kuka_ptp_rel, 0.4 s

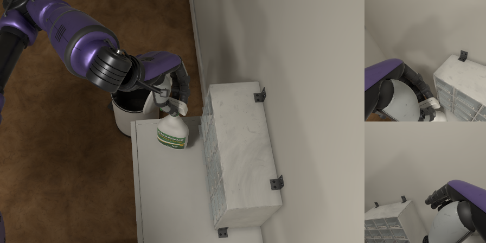R joints 37 24 -30 138 33 -71 82, 641 3 1125, 14 86 -49, 98 -5 20, 168, tips 26 -18 216, 37 182 218, 7 183 219, -22 184 213, -49 181 180. L joints 78 75 -46 133 68 -110 115, 624 523 1134, 27 -27 -92, -47 -87 11, 18, tips 27 -59 217, 41 -104 219, 11 -103 219, -18 -75 98, -39 -73 89. Torso joints 412. Camera 514 -71 2329, 9 41 -91, 99 -10 6

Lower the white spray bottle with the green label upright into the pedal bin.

L: PTP_REL {A1 -2.72, A2 6.09, A3 -0.58, A4 -3.95, A5 -3.26, A6 0.41, A7 3.67}
L: GRIP(3.8)
